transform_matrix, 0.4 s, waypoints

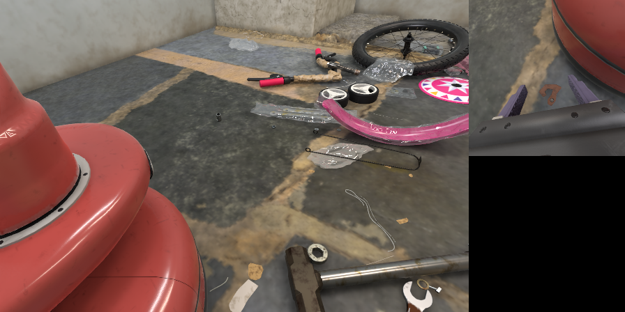R 109 301 63, 42 -45 -79, -74 -67 0, 82. Camera 87 -365 523, 54 55 -63, 66 -74 -8
matrix: 0.530 -0.740 0.415 0.109 -0.585 -0.673 -0.453 0.301 0.615 -0.003 -0.789 0.063; gripper: 0.082

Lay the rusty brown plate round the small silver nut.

matrix: 0.530 -0.740 0.415 0.109 -0.584 -0.673 -0.453 0.301 0.615 -0.002 -0.789 0.015; gripper: 0.076
